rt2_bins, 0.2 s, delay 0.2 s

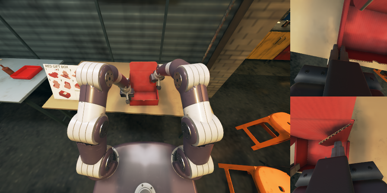R 610 -74 165, 51 13 -85, 25 -97 -1, 0. L 495 127 81, 22 0 -98, 1 -100 0, 9. Base. Head 0 51. Camera 20 0 706, 62 0 -78, 0 -100 0

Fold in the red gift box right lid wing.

0 114 108 151 120 126 139 214 128 128 128 128 128 128 255 128 128 128 128 128
